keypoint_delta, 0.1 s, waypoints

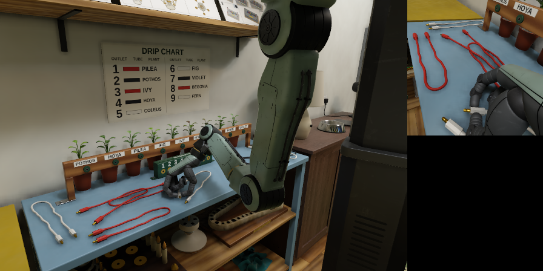R -80 486 838, 6 91 -41, -99 12 13, 0, tips 21 44 127, 33 68 129, 8 54 76, -14 51 68. Base. Camera 1263, 0 28 96, 100 -1 0

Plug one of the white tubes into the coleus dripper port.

R500474503501499499501499499t503515493i494487493m500500500r500501499 B500500500
